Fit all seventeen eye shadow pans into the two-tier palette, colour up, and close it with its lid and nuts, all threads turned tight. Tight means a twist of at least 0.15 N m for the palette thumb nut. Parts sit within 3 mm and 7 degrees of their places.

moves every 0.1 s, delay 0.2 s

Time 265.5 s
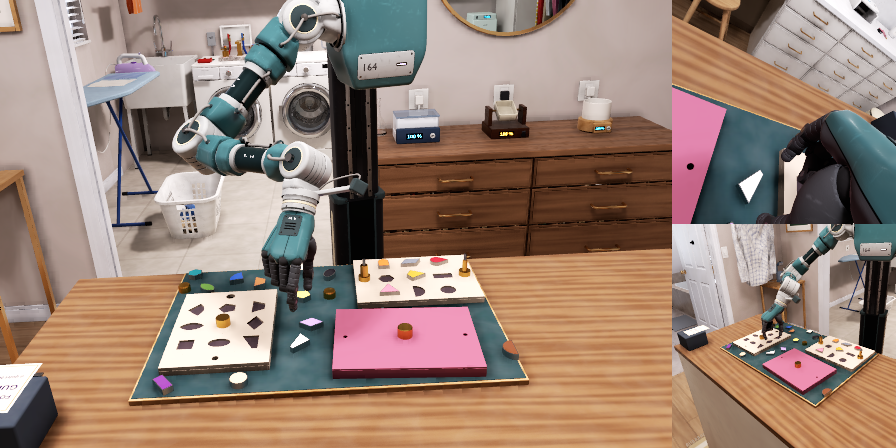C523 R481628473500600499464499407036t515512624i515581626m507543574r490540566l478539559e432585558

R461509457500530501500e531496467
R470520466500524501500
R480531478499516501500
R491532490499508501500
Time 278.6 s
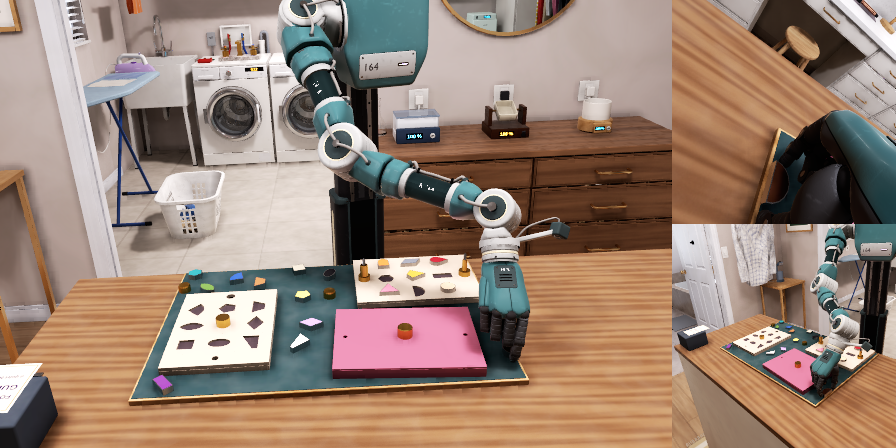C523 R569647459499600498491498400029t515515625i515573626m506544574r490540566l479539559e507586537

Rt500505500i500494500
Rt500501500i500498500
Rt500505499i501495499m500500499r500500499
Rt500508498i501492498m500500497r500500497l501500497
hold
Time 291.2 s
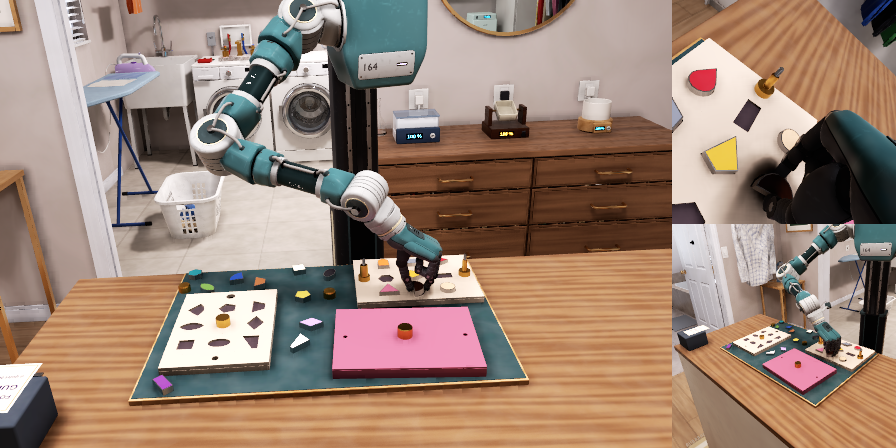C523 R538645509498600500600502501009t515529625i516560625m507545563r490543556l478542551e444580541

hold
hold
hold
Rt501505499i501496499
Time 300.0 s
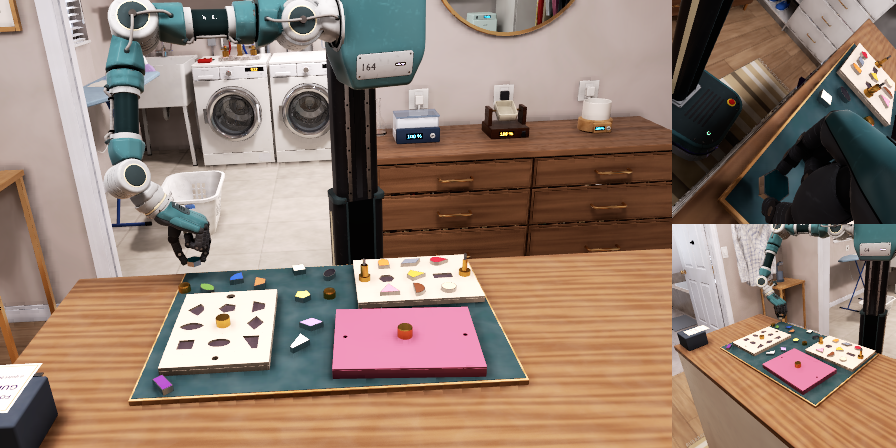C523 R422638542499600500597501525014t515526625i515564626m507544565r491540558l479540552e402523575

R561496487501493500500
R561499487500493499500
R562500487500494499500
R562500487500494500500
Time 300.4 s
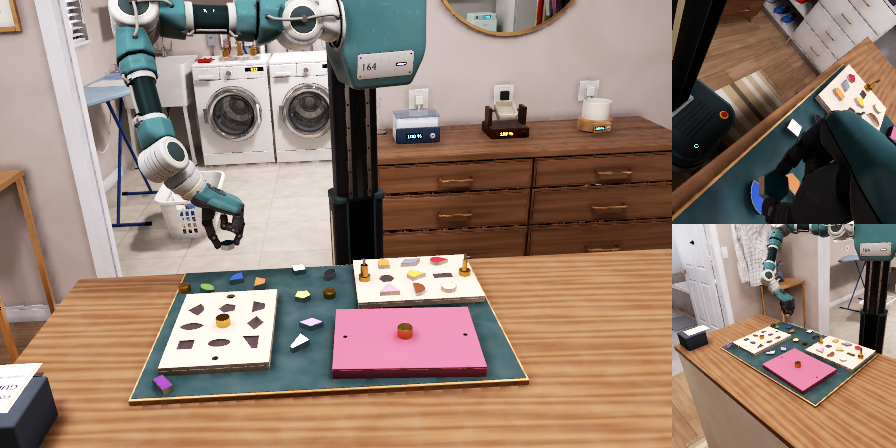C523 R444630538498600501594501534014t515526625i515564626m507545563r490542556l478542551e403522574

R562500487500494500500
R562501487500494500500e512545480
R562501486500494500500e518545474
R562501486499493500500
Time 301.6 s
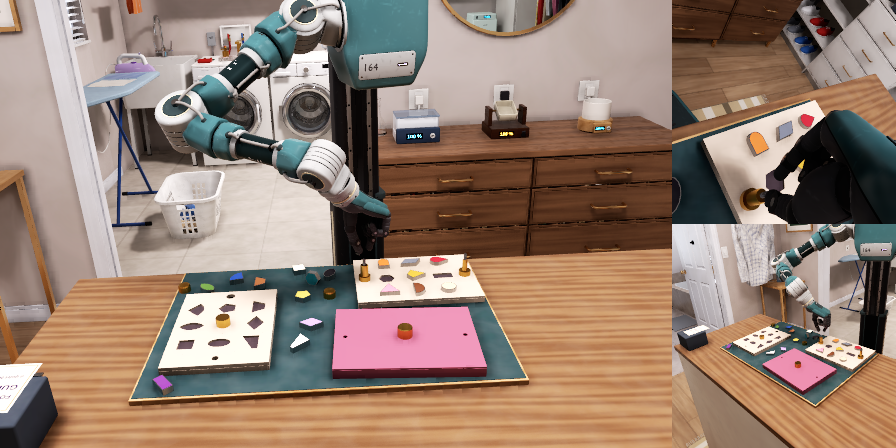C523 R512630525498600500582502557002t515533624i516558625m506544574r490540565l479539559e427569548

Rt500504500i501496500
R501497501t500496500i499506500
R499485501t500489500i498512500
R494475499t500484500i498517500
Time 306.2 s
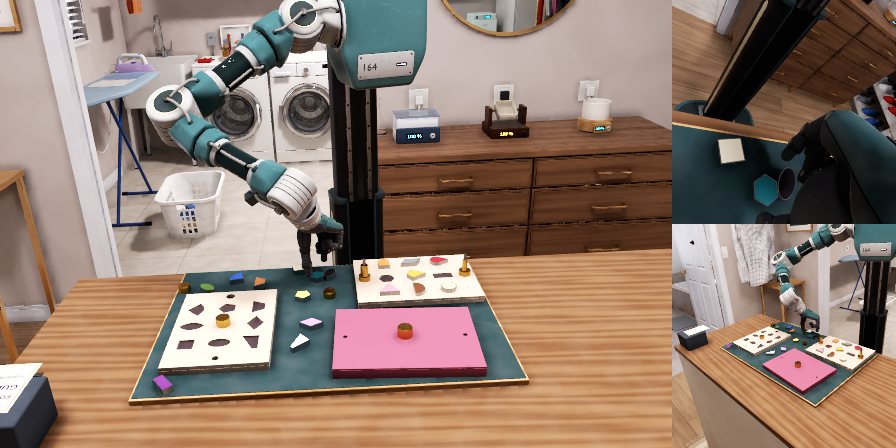C523 R487643533498600500543500590036t515512625i515582626m506544575r490540566l479539560e421567554

R500505501500501500500t500507500i500495500
R500510500e499497499
R500513500500501500500i500495500
R501512500t500504500i500495500
R501509502t500504500i500495500
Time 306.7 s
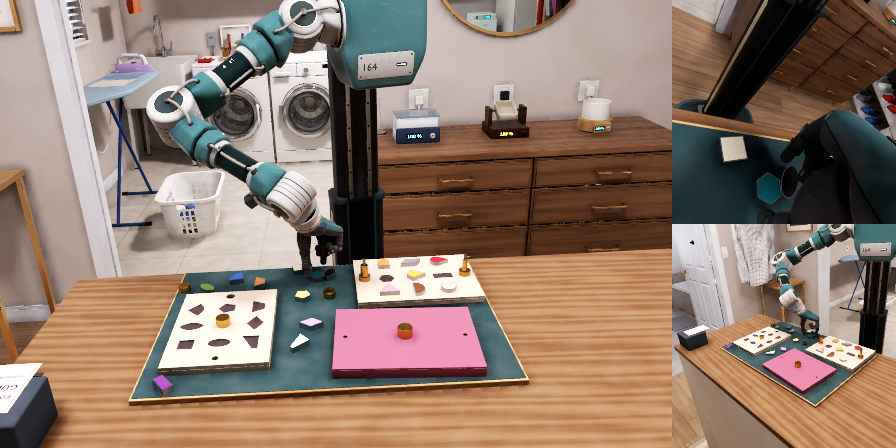C523 R486645533498600501544500590029t515517625i515578626m506544575r490540566l479539560e421568554

R501505501t500504500i500495500
Rt500504500i500494500
Rt500504500i500494500
Rt500505500i500494500
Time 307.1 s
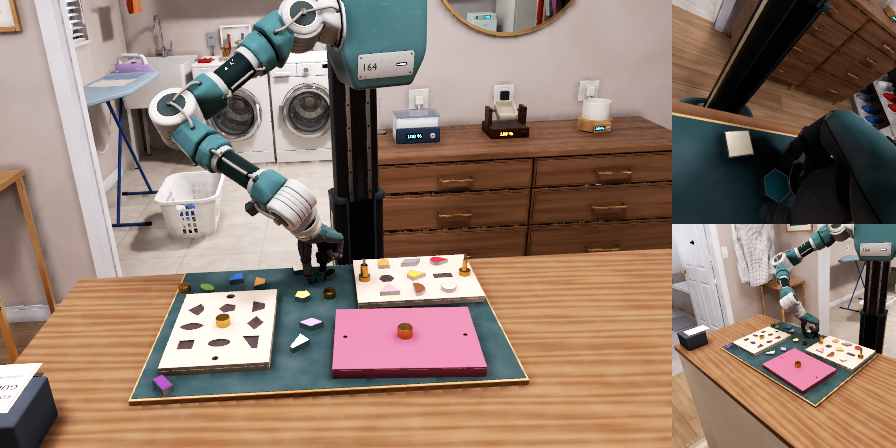C523 R487648533498600501544500590022t515522625i516573626m506544574r490540566l479539560e422569553

Rt500505500i500494500
Rt500505500i500494500
Rt500503499i500496499
Rt500507498i500493498m500500498r500500498l500501498
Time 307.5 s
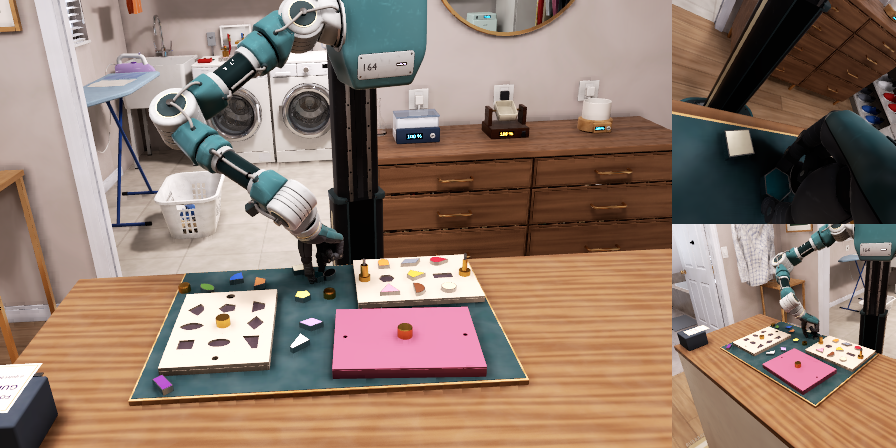C523 R487648533498600500544500590014t515526625i516567626m506544574r490540566l479539560e422569553

Rt500509497i501491497m500500497r500500497l501500497
Rm500500497l501500497
Rt500510498i501491498m500500497r500500497l501501497
Rt501510498m500500497r500500497l501500497
Rm500500497l500500498
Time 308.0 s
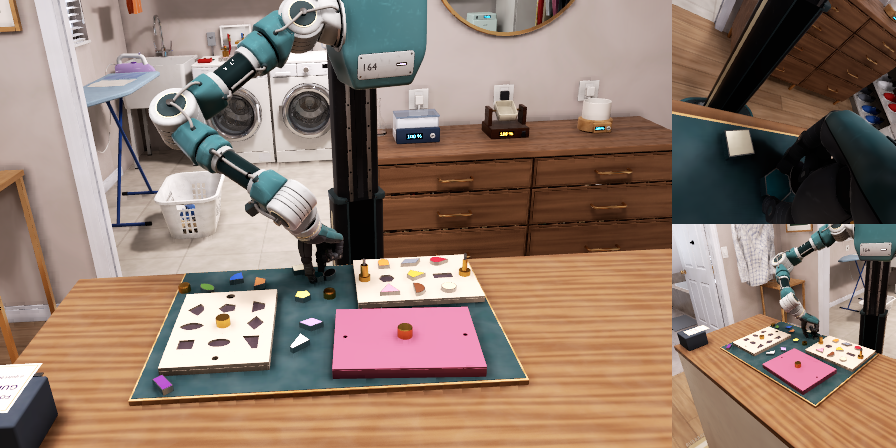C523 R487648533498600500544500590013t515527624i515565625m506544572r490540563l479539557e422569553

Ri501490497m500500497r500500497l500500498
hold
Rm500500497r500501497l500501498
hold
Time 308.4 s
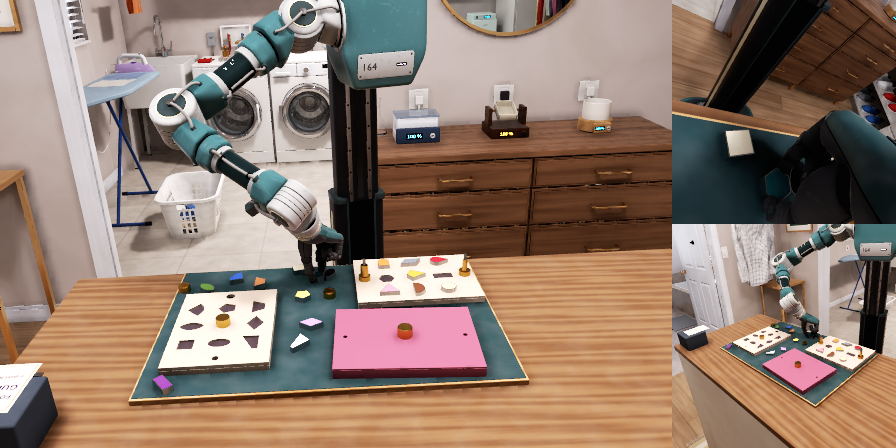C523 R487648533498600500544500590013t515527624i515565626m506544568r490540560l479539554e422569553

R500497500m500500497r500501498l500501498
R500486500
R502474500499502500500m500501497r500501499l500501499
R511464498500512500500
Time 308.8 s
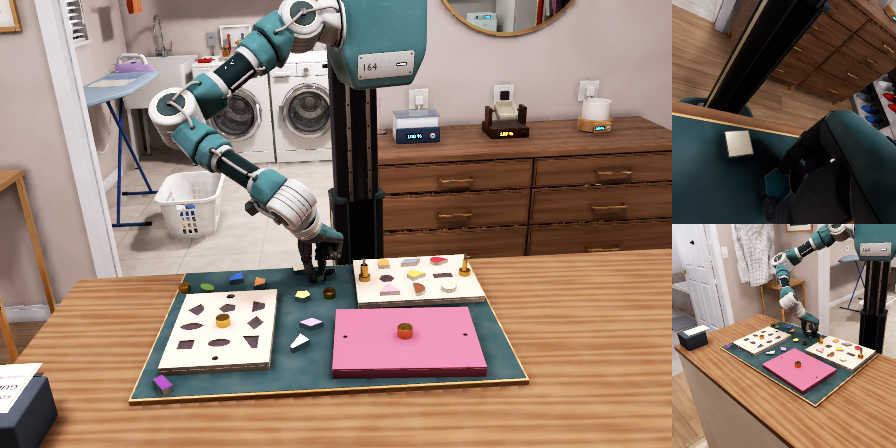C523 R486647533498600500544500590013t515527624i515565625m506544565r490541557l478541552e422569553

R520460496500524500500
R528469493500534500500r499501499
R533482491500540500500
R535492491500543499500
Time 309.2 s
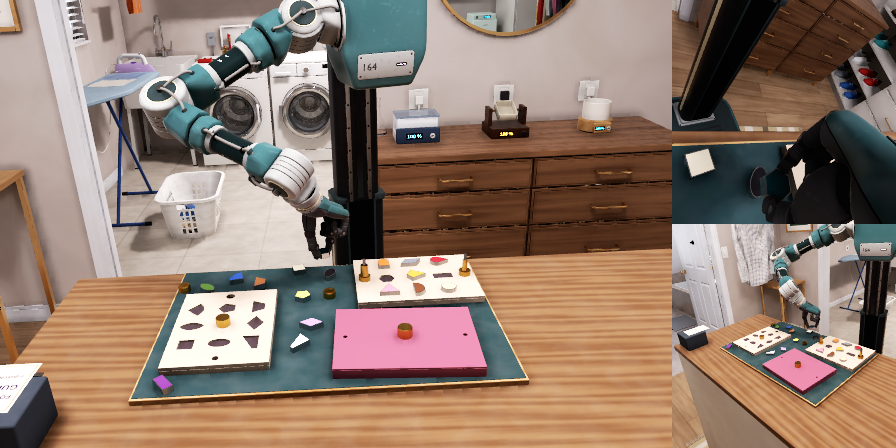C523 R492632532498600500564501577013t515527624i515565625m506545562r490542556l478541551e418563554

R535497491500544499500
R535500491499543499500
R536502491499543499500
R535506491500542500500e510525506
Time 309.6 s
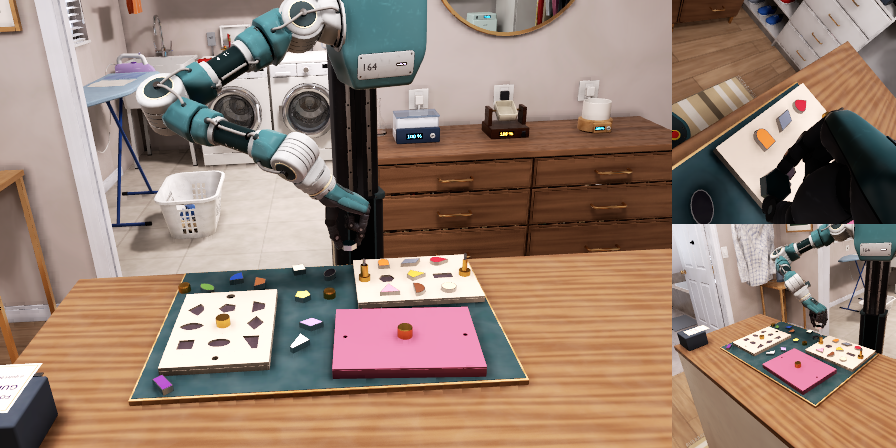C523 R506629528499600500597501526013t515527624i515565625m506545562r489543556l478541551e416562557

R533510491500541500500e516537510
R527520493499535499500
R520529495499526499500
R511531497499515500500
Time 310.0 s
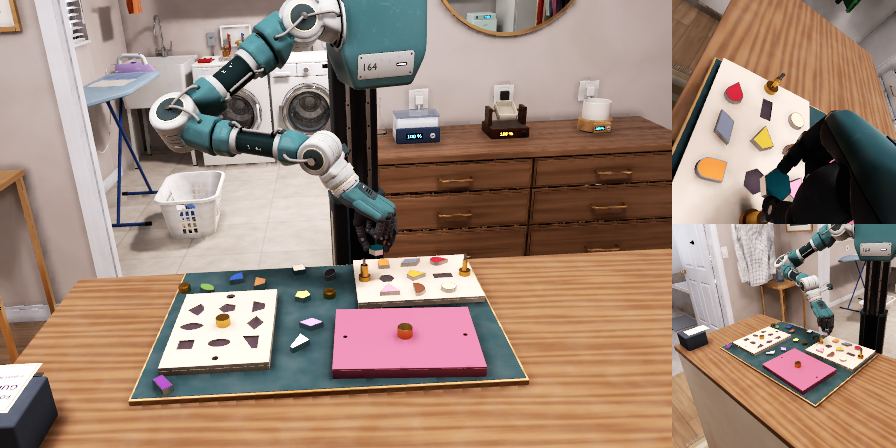C523 R520631525499600501595501469013t515527624i515565625m506545562r489543556l478541551e421572559

R505527499
R501516500
R500507500
hold
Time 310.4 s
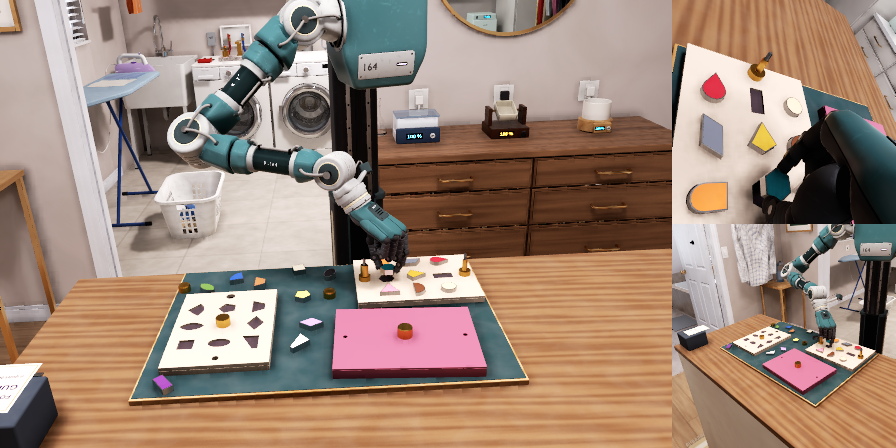C523 R524642524500600500588500452013t515527624i515565625m506545562r489543556l478541551e427584564

hold
R500504501501499501500
R499507502
R499507501t500509498
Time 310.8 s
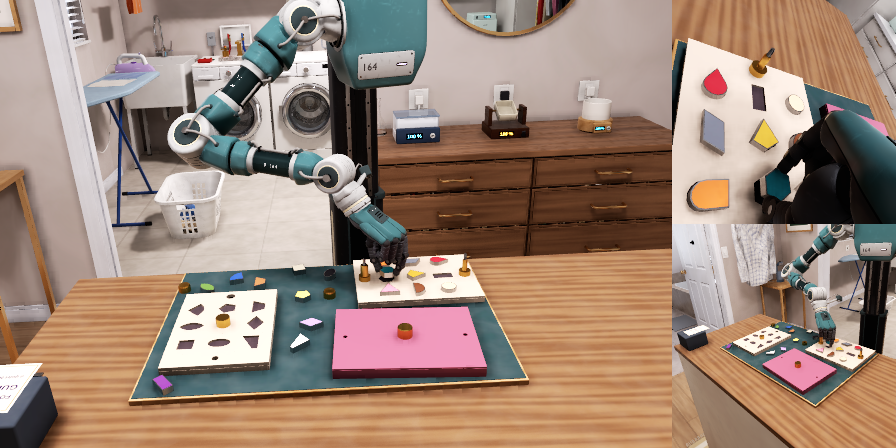C523 R524643524500600500588500452013t515527624i515565625m506545562r489543556l478541551e427584564

hold
R501503500
R502502501
R502502501
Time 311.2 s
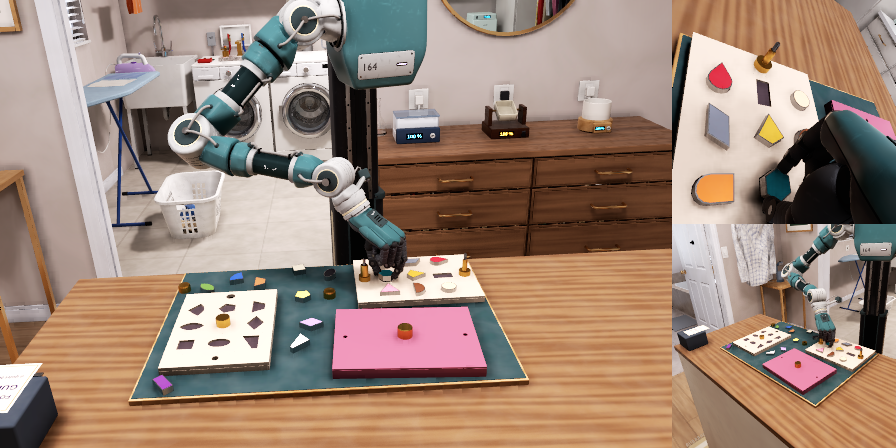C523 R523644524499600500588501453013t515527624i515565625m506545562r489543556l478541551e427584565

R500501501
R499502500501500500500
hold
R501502499
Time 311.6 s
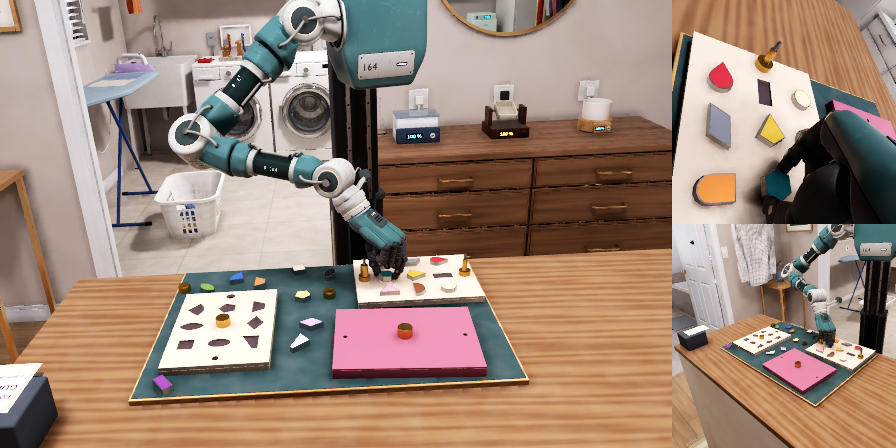C523 R523645524499600500588501453013t515527624i515565625m506545562r489543556l478541551e427584565

hold
hold
R501502501
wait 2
Rt500505499i501496499
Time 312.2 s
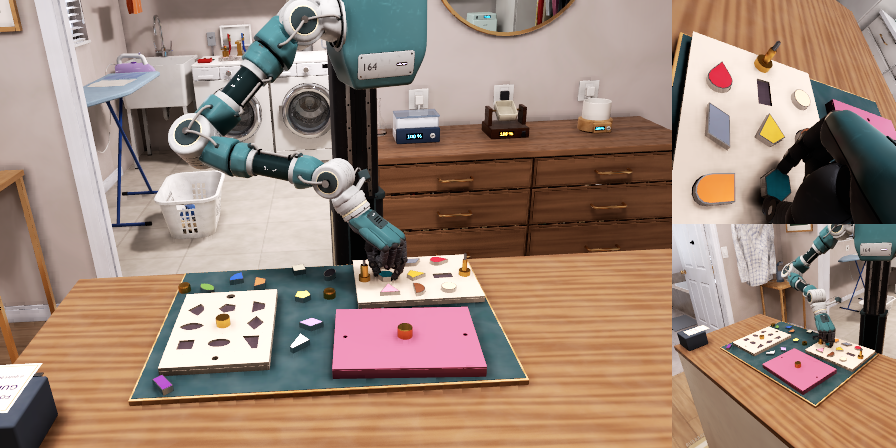C523 R523645524499600501588501453013t515527624i515565625m506545562r489543556l478541551e427584564

Rt500499500i500499500
Ri500501500
Rt500498500i500502500
Rt500498500i500503500
R501501500t500497500i500503500
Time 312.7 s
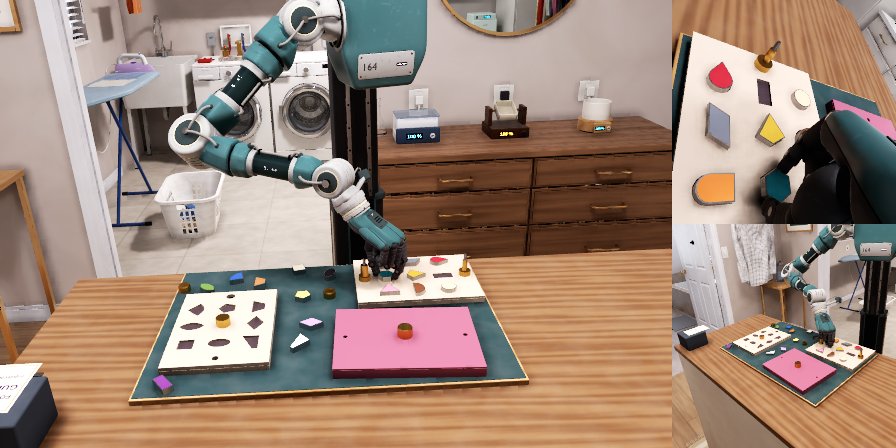C523 R523645524499600501588501453015t515525625i515565625m506545562r489543556l478541551e427584564

Rt500492500i500510500m500499504r500500503l500500502
Ri500511500m500498507r500499504l500499503
Rt500496500i500510500m500499508r500498507l501498506
Ri500506500m500500507
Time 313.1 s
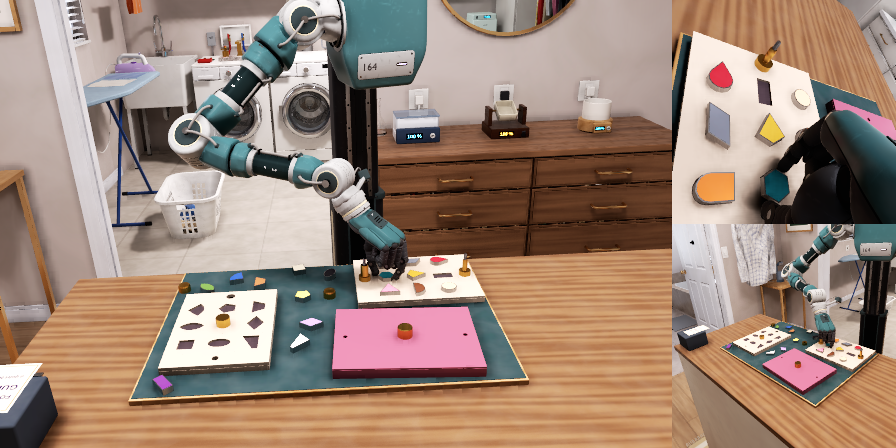C523 R523645524499600501588501453021t514522625i515569625m506545563r489543556l478541551e427584564

Rm500500505r500501503l500500503
Ri500498500r500500502l500500502
R501493501i500496500r500500502
R501479500t501501500m500500501r500499503l501499502
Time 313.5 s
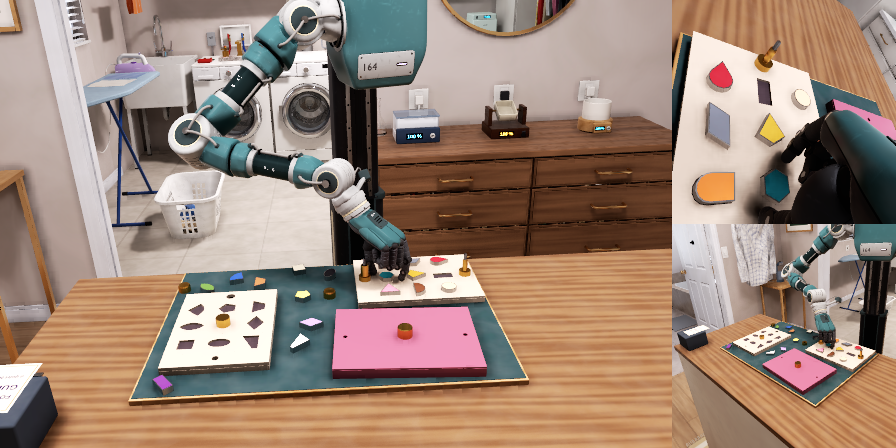C523 R523645524499600501588501453029t514517625i515579625m506544572r490541563l478540557e427584564

R493467494499504500500r500500501l501500501
R480462485500511500500r500499501l501500501
R466469475500519500500
R455483467500525501500
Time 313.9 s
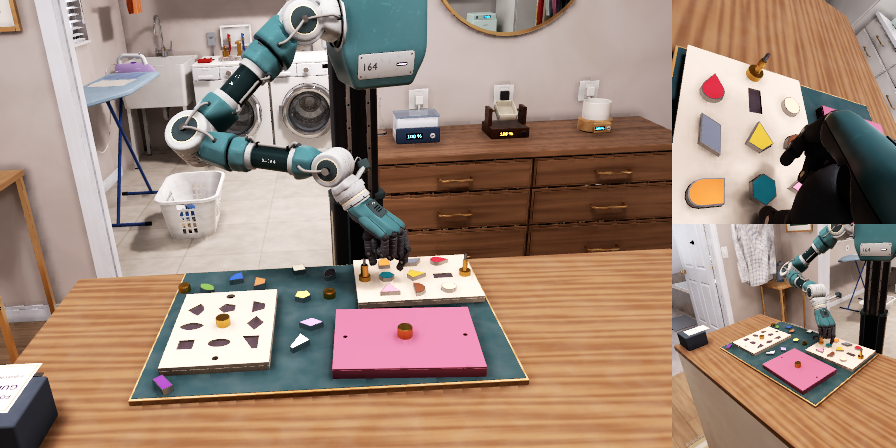C523 R523639524499600501588501453027t515518625i515576625m506543574r490541565l478539559e425581563

R450494463500529501500
R449499461500530501500
R450501461499530500500
R449502461499529501500
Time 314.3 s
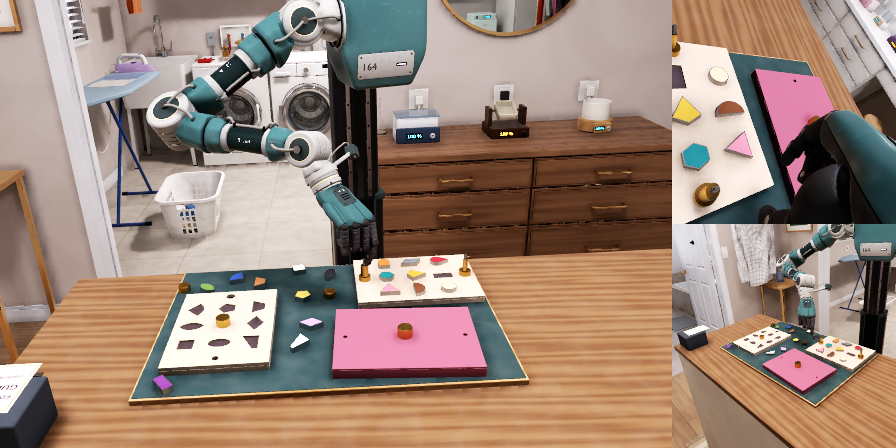C523 R505628510499600501566501425026t515518624i515576625m506543574r490540566l479539559e417572566

R449502462499529501500e494489500
R449501462500529501500e497493498
R449501461499530501500e501500497
R450502462500530500500
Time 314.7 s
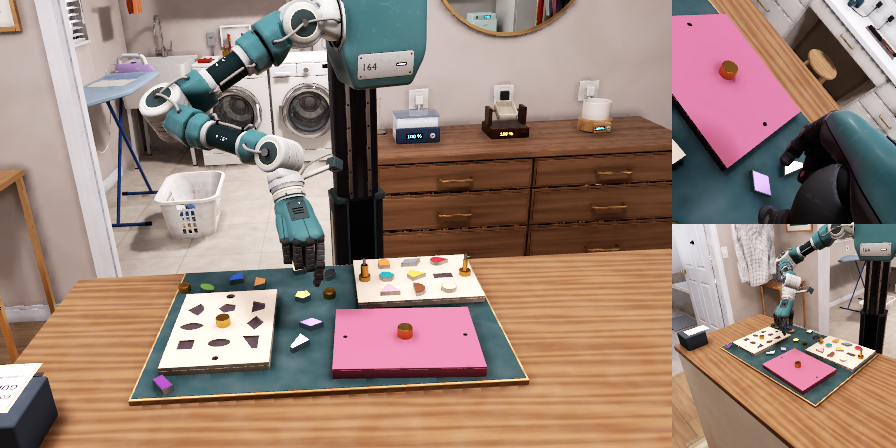C523 R484628493499600501529501404026t515518624i515576625m506543574r490540566l479539559e414568568

R450502462500529500500
R450501462499529501500
R450501462499530501500
R450502463500530501500
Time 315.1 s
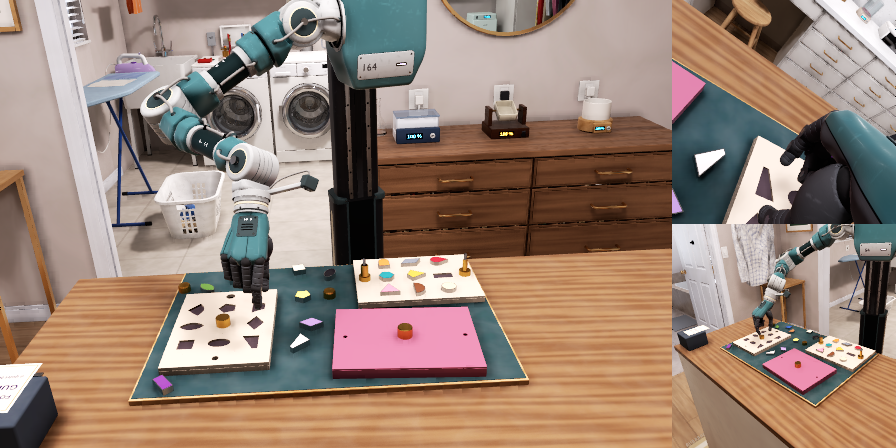C523 R463628476500600501487501401026t515518624i515576625m506543574r490540566l479539559e416570566

R450503462500529501500
R451506462500529501500
R458514468500525501500
R470527476500519501500
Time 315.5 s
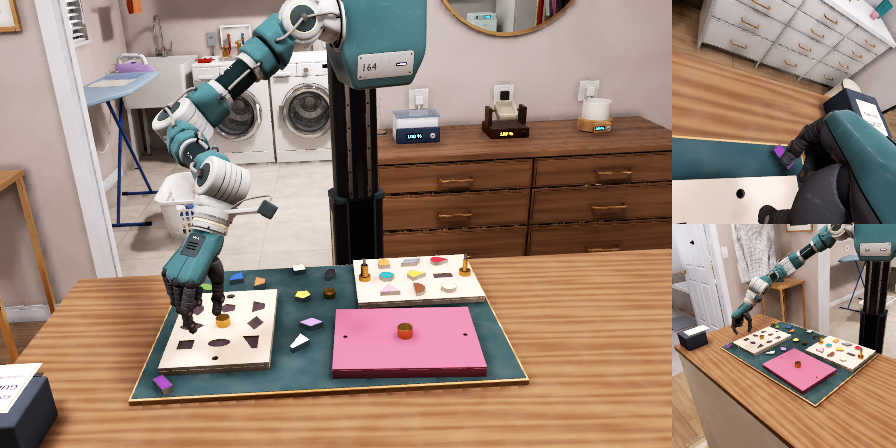C523 R442628459499600500447500415026t515518624i515576625m506543574r490540566l479539559e424575558

R483533486499511501500
R494530495499505501500
R500520501
R502510502
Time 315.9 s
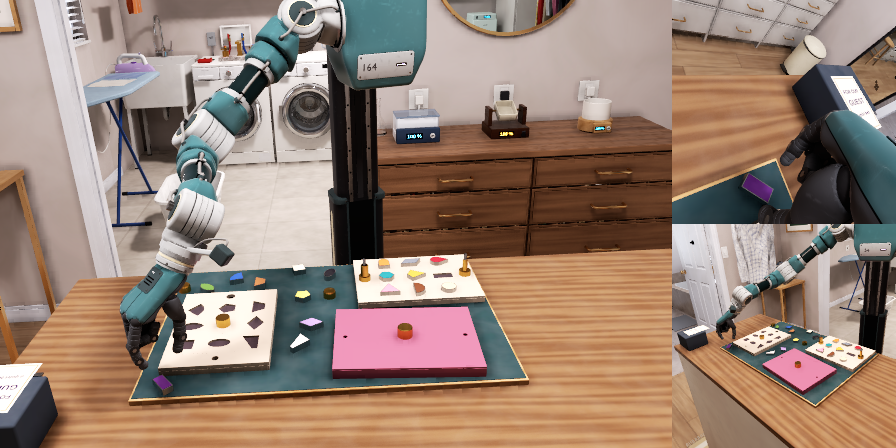C523 R428637447499600500425500434026t515518624i515576625m506543574r490540566l479539559e436579547

hold
hold
hold
R501504501t500505500i500496500
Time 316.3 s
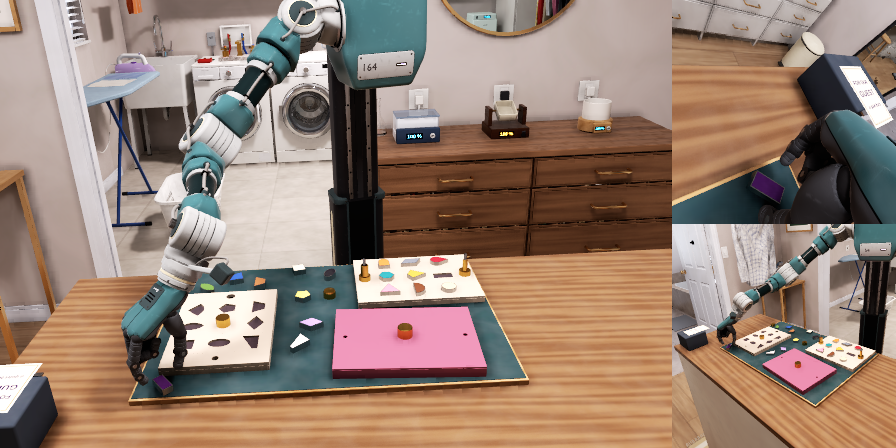C523 R427642447499600499424499435026t515518624i515576625m506543574r490540566l479539559e438581546

R501508501
R501511501t500505500i500496500
R501510500t500504500i500496500
R501507501t500504500i500496500
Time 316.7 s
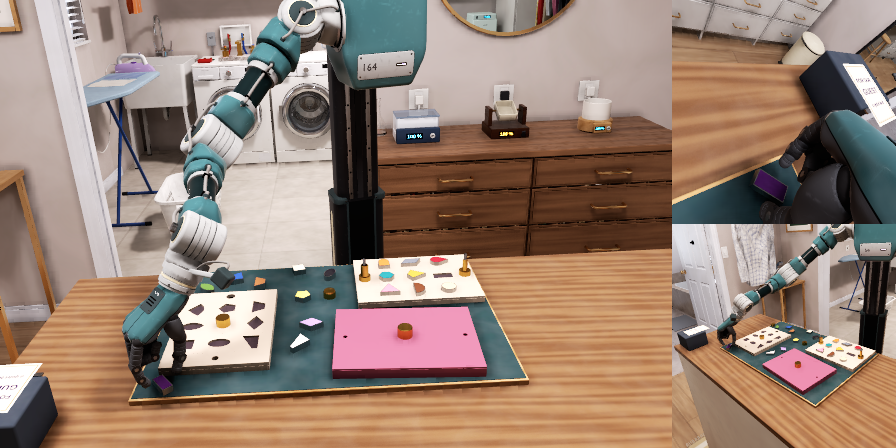C523 R427644447499600499424498435021t515522625i515573625m506543574r490540566l479539559e439581546

R501504501t500504500i500496500
Rt500505500i500496500
Rt500505500i500496500
Rt500505500i500496500
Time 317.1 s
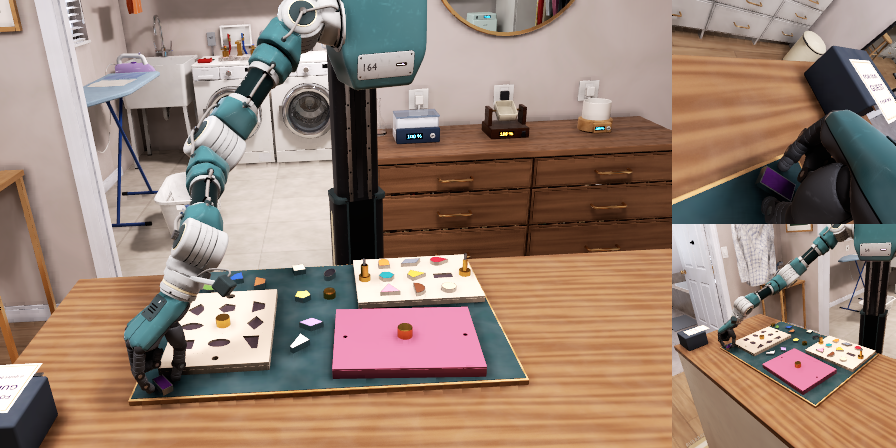C523 R427647446499600499424499435014t515527625i515568625m506543574r490540566l479539559e441582546

Rt500504500i500496500
Rt500505500i500496500
Rt499505500i500496500
Rt500501500i500499500
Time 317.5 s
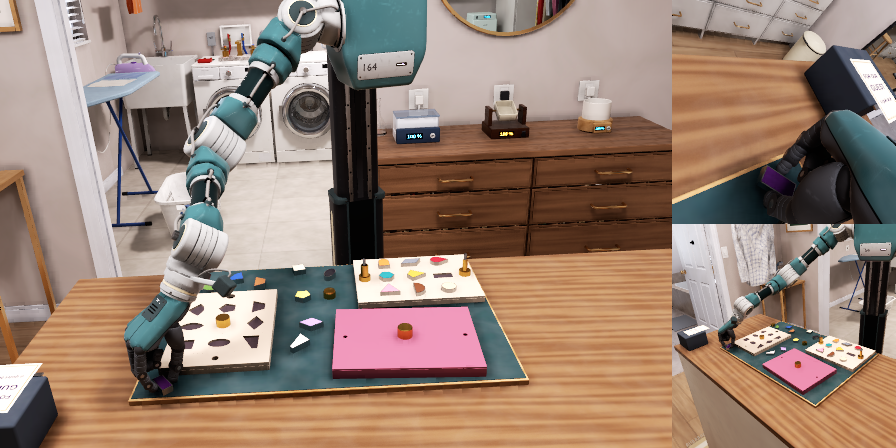C523 R427647446499600499424498435006t516532625i516564625m506543574r490540566l479539559e441582545

R500500501t500505498i500495498m500500499r500500499l500500499
Rt501508497i501491497m500500497r500500497l500500497
Rl501500497
Rt500509497m500500497r500500497
Rm500500497r500500497l501501498
R501499501m500500497l500500498
